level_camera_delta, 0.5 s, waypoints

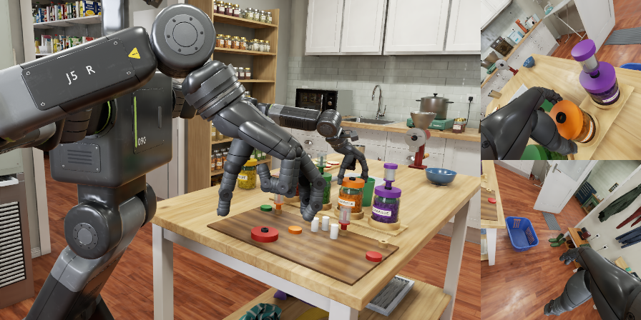R 37 164 473, 0 100 0, 100 0 1, 91, tips 15 -6 124, 24 100 125, 6 100 125, -10 41 66, -21 39 60. L 393 344 1302, 0 100 0, -90 0 -43, 87, tips 15 4 124, 24 -98 126, 6 -97 126, -10 -41 64, -21 -38 58. Base. Camera 480, 1 21 98, 100 -3 0

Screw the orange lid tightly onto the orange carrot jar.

R501501499500500500501t500500500i500500500m500500500r500500500l500500500 L501501498500384500499t500500500i500500500m500500500r500501502l500499501 B500500500
